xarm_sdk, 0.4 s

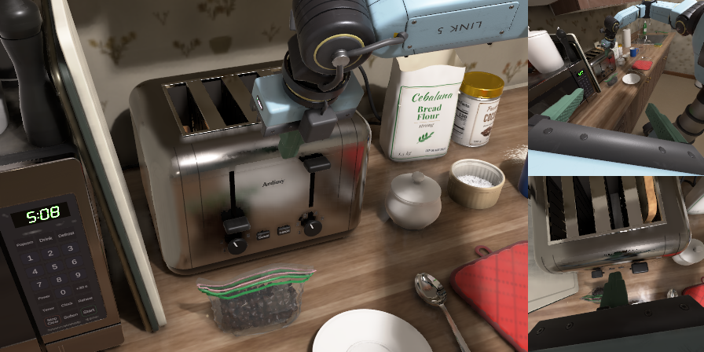R 418 -504 223, 31 -30 -90, -68 -73 0, 0. L 436 103 365, -12 -92 -36, -90 25 -35, 110. Camera 205 31 593, 34 -74 -58, -91 -41 -1
right.set_servo_cartesian([417.5, -504.3, 223.4, 179.9, -25.6, -43.1])
right.set_gripper_position(0)
left.set_servo_cartesian([436.3, 103.0, 364.8, -136.1, -60.0, -145.5])
left.set_gripper_position(850)

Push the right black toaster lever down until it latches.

right.set_servo_cartesian([390.8, -542.1, 199.7, 179.9, -25.7, -43.1])
right.set_gripper_position(3)
left.set_servo_cartesian([436.5, 102.7, 364.7, -136.2, -60.0, -145.4])
